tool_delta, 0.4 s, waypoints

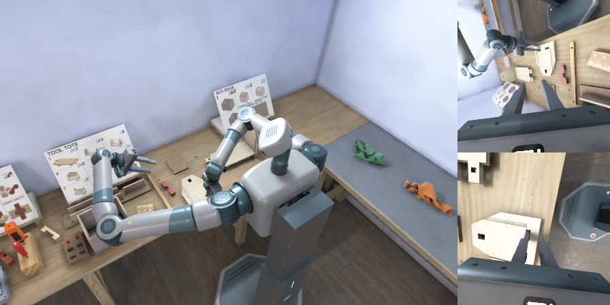R -68 1439 1075, -10 98 15, 55 18 -82, 25. L -356 1167 1044, 65 64 41, -55 76 -34, 44. Base. Camera 2342, 2 71 70, 100 -3 0

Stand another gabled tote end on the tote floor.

R500500508 L500500500 B500500500
